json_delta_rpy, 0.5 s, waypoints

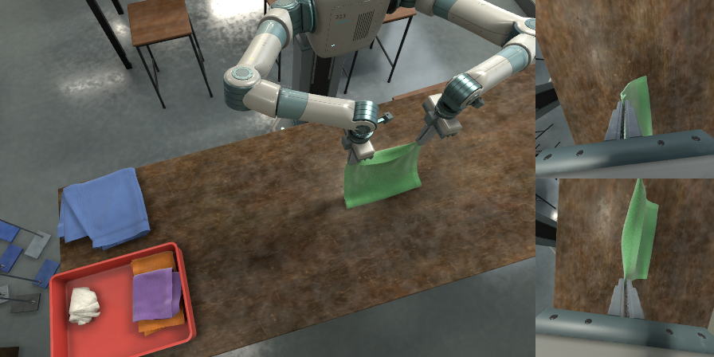R 602 -172 204, 0 7 -100, 100 -1 0, 4. L 603 75 204, 0 -7 -100, 100 -1 0, 4. Base. Camera 1034 -548 1238, -40 8 -91, 28 96 -4

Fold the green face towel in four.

{"right": {"position": {"x": -49.3, "y": -0.2, "z": -48.7}, "rotation": {"roll": 0.0, "pitch": 0.2, "yaw": 0.0}, "grip": 0.02}, "left": {"position": {"x": -49.2, "y": 0.2, "z": -48.3}, "rotation": {"roll": -0.1, "pitch": 0.2, "yaw": -0.1}}, "base": {"forward": 0.0, "left": -0.2, "turn_left": 0.0}}
